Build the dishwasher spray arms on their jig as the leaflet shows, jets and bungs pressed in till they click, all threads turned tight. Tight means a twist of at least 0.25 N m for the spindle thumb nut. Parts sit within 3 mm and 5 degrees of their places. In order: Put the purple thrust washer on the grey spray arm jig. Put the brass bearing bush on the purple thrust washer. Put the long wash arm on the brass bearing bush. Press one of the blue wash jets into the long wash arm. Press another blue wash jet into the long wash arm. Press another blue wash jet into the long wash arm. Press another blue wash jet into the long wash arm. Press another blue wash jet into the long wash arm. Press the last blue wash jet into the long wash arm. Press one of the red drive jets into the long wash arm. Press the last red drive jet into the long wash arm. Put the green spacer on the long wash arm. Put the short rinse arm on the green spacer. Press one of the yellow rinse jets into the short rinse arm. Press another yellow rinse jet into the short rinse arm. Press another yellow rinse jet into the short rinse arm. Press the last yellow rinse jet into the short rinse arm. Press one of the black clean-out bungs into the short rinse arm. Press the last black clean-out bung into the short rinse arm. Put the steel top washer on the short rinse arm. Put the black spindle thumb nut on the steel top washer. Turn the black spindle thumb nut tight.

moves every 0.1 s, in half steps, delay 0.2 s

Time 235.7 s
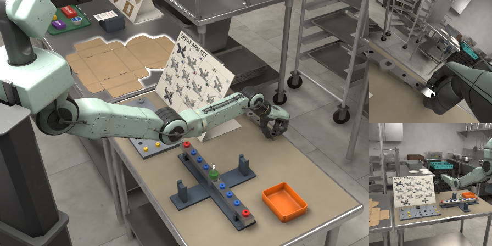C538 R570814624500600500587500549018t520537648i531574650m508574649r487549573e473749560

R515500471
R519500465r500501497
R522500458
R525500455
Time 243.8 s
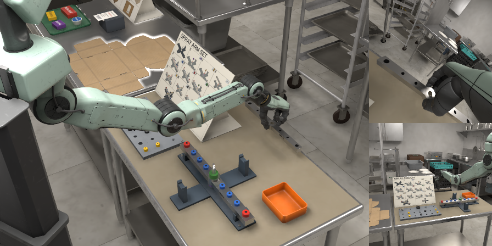C538 R569800626500600500587500549026t520532648i531577650m508577650r487550569e472739561

R500458500r500501499e500462500
R499460498e500464500
R500462500e500464500
R498464501e500464500
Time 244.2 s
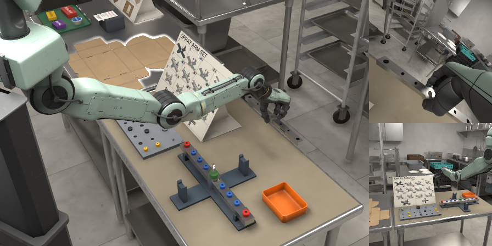C538 R569792626500600500587500549026t520532648i531577650m508577650r487551568e472731561

R500462500e500464500
R500462500e500464500
R499462498e500464500
R500460500e498462501
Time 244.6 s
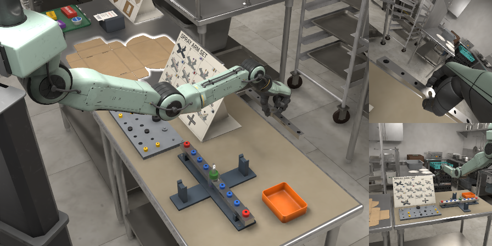C538 R569785626500600500587500549026t520532648i531577650m508577650r487551568e472723561

R500460500e500462500
R498462501e500464500
R498464501e497464499
R499462498e500464500
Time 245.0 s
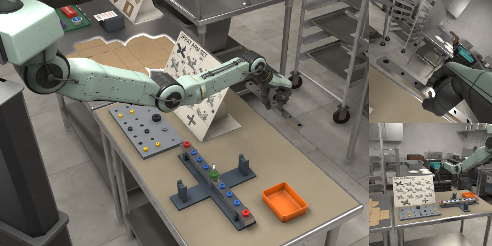C538 R569776626500600500587500549026t520532648i531577650m508577650r487551568e472715561

R499460498e500464500
R500462500e500462500
R498470501e500462500
R500480500e500468500
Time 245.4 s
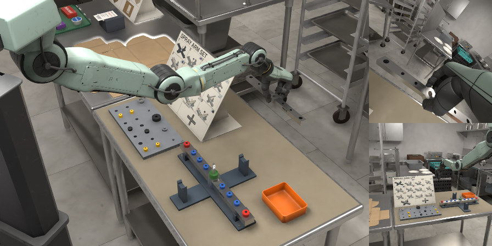C538 R569769626500600500587500549026t520532648i531577650m508577650r487551567e472707561

R500490500e500484500
hold
hold
hold
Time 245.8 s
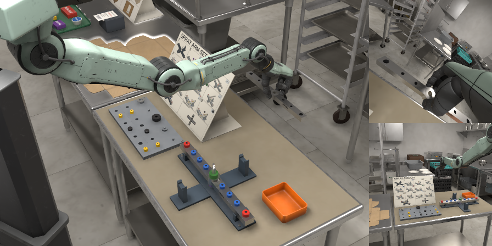C538 R569766626500600500587500549026t520532648i531577650m508577650r487551567e472702561

hold
R490498489
R482500480500504500500
R469504468500510500500
R460504457500516500500
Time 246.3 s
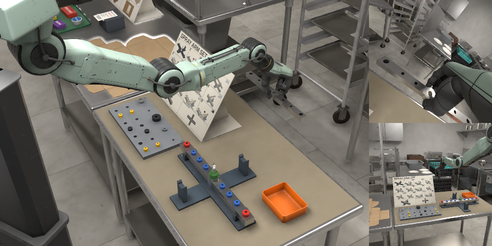C538 R568767624500600500588500548026t520532648i531577650m508577650r487551567e470707560

R456506452500526500500
R456506452500532500500
R456506452498536501500
R456508452498538501500
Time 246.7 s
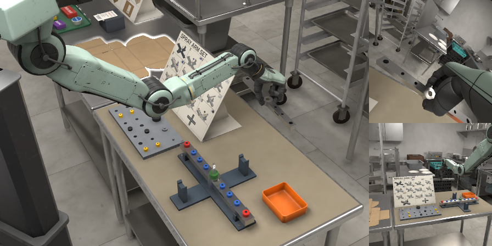C538 R560768615500600501594499534026t520532648i531577650m508577650r487551567e459722553

R457506452498538501500
R456508450499538503500
R456506452498538501500t501525492
R456508452498538501500
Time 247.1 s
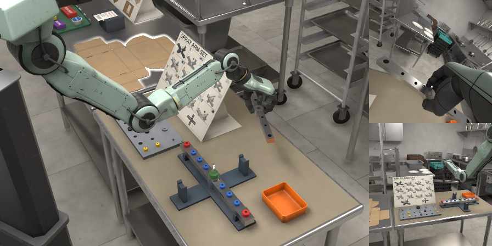C538 R549770602500600501600500502026t520532648i531577650m508577650r487551567e449730549

R456508454498538501500
R457508452498538501500
R457508452499536503500
R456508452499536503500
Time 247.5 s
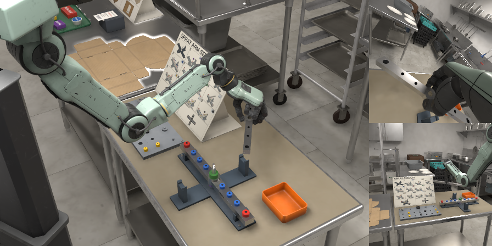C538 R540772593501600500597499477026t519532648i531577650m508577650r487551567e441736546

R456508452498538501500
R458510453498538501500
R458510453498538501500
R457510452499538503500
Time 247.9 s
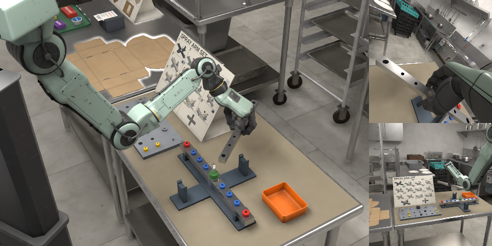C538 R531774582501600501587500450026t519532648i531577650m508577650r487551567e435739543

R457512452499538503500
R457512452498538501500
R458514453498536501500
R459514455499534503500
